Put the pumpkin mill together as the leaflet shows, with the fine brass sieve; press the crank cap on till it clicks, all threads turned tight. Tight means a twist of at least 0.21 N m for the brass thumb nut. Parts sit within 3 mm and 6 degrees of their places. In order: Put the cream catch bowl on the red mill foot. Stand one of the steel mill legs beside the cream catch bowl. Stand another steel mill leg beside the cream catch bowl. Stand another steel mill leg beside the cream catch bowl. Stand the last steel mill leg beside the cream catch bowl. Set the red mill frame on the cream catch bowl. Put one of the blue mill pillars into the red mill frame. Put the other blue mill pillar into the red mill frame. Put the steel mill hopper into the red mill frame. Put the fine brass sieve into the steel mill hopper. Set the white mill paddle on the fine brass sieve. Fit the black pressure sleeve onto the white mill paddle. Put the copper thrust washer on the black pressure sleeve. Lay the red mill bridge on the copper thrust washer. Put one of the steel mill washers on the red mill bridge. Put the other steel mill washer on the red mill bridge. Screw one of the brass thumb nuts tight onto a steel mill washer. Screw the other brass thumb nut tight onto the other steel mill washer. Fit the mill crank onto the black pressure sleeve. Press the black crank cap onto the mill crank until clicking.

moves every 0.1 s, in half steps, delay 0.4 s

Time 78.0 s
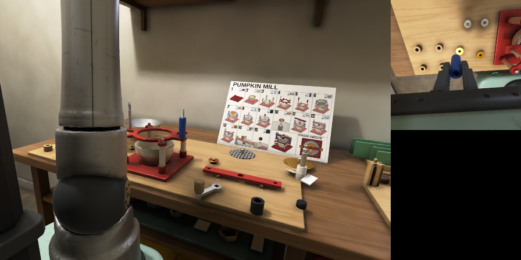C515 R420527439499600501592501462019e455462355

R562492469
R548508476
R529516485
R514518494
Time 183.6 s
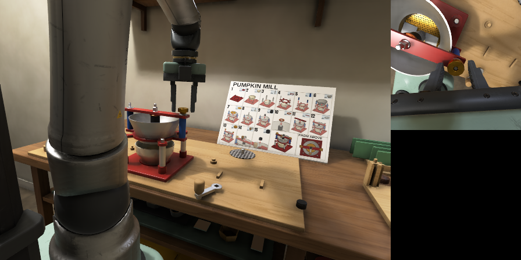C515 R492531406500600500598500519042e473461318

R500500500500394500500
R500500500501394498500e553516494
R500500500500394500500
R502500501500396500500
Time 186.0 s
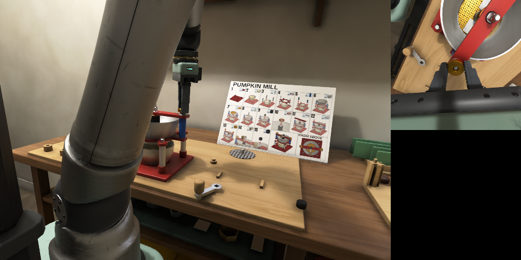C515 R492531406500600500483500599029e494467315

R500500500500606500500
R500500500500604500500
R500500500500606500500
R500500500500606500500e479496507
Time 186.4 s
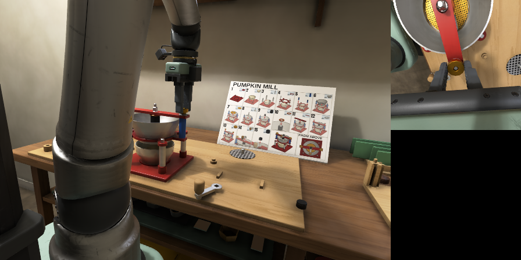C515 R492531406500600500559500581029e481463316

R500500500500606500500
R500500500500606500500
R500500500500606500500
R500500500502604501500
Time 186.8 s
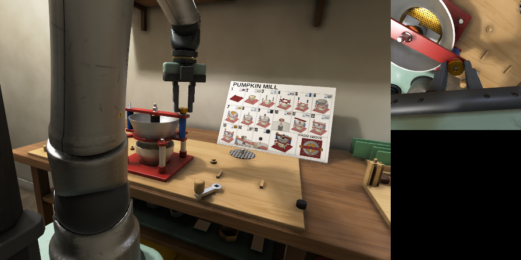C515 R492531406500600500599500512029e474461318

R502500501502604501500
R502500501500606500500e491498504
R500500500500606500500
R500500500502606501500
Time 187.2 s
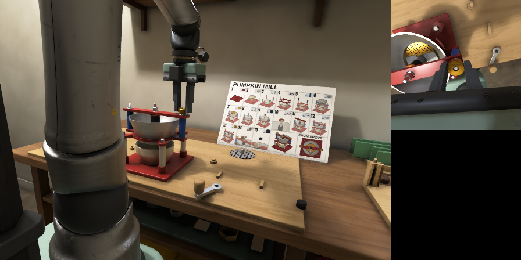C515 R492531406500600500578500437029e469460319

R502500501502598501500
R502500501502560501500
R502500501502522501500
hold
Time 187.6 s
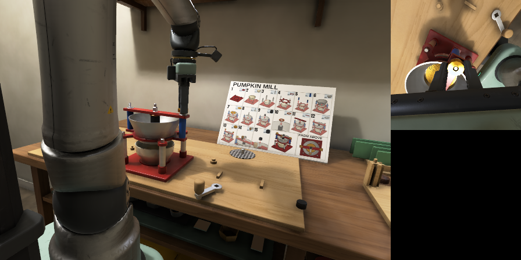C515 R492531406501600500508500400029e467460320

hold
R500500500500498500513
hold
hold
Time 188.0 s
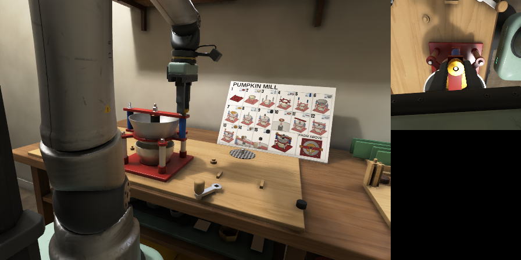C515 R492531406500600500471500404029e465460321

hold
R500500500500492500500
R500500500500456500500
R500500500500416500500
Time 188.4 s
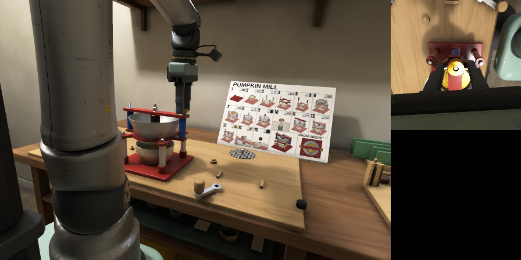C515 R492531406500600500471500404042e465460321

R500500500500398500500e517502492
R500500500500394500500
R500500500500394500500
R500500500500394500500
